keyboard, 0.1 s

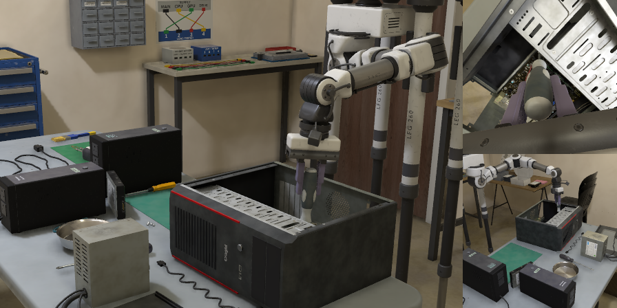R 179 502 1446, -6 100 -6, -99 -7 -11, 31. Base. Camera 731, 0 28 96, 100 -1 0

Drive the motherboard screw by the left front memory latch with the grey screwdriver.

> d1 s1 k1 e12 l1 x9
